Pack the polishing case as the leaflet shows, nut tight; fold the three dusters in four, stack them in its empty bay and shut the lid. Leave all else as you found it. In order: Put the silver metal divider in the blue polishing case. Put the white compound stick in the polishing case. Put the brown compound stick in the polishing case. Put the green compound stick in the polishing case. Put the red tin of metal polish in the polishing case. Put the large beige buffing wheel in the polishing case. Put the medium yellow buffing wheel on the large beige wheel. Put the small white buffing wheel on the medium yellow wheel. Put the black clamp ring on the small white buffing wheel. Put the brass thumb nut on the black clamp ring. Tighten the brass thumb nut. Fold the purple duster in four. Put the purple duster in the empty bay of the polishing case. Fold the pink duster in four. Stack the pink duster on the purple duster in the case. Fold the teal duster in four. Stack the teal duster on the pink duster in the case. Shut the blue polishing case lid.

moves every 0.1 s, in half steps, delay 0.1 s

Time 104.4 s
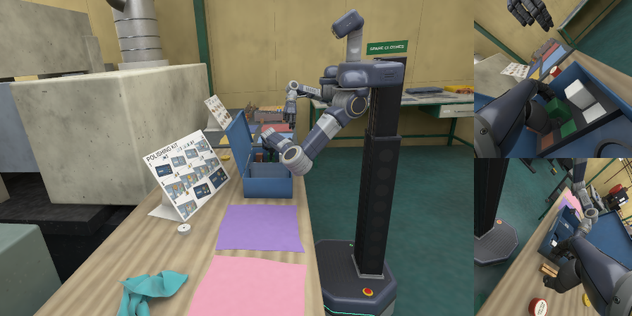C520 R572600643491600502482500402037t515520624i524573625m506573625r490540566l479539559e649574679 L537631607495595532482530406035t514480624i524430625m506429625r489457556l478458551e548595492

hold
hold
L500488496
L500474496e488486497
L502462496e484480497
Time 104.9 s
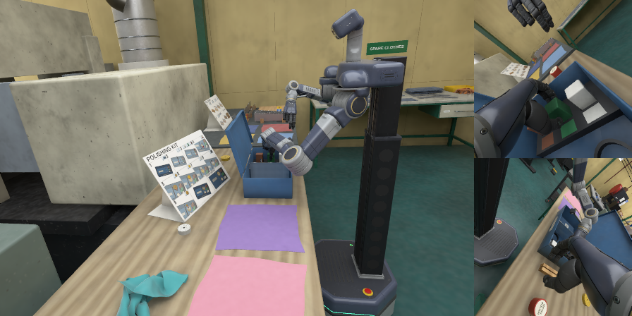C520 R572600643491600502482500402037t515520624i524573625m506573625r490540566l479539559e649574679 L537630607495595532482530407035t514480624i524429625m506429626r489457556l478458551e548595491

L502454498e484478499
L502444498m500499500r500501502l500501501e482476501
L502436496i500499500r500502504l500502504e480472499
L501432488500498498500t501499500r501504505l501503504e480470495
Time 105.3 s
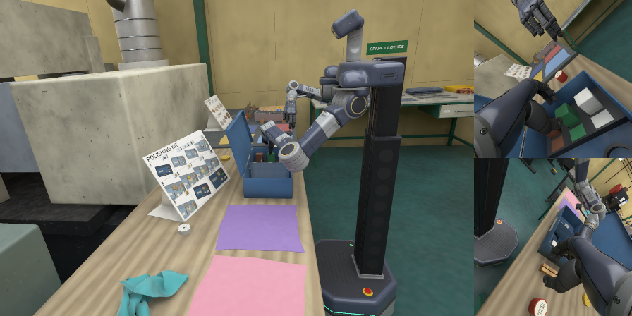C520 R572600643491600502482500402037t515520624i524573625m506573625r490540566l479539559e649574679 L537621607495595532482531407035t514480624i524429625m506429625r490457556l478458551e544590491

L501434480m500499500r500502506l501501505e485470489
L500446464500498498500
L497460448498496498500l501500502
L496472434498496498500i500499500r500500502l500500502
